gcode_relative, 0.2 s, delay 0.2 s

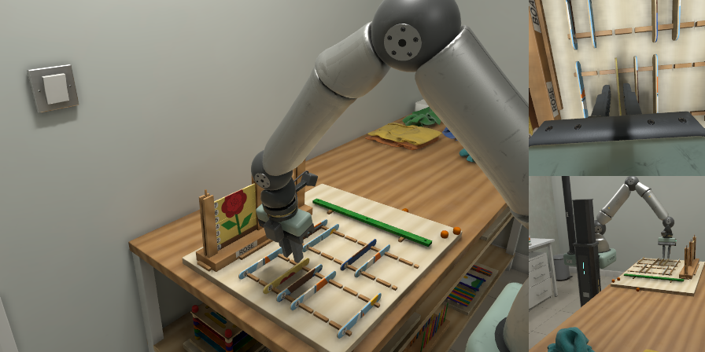R 81 -475 72, -28 0 -96, -2 100 0, 20. Base. Camera 667 26 593, -65 -64 -40, -70 72 -2

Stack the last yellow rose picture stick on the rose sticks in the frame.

G4 P0
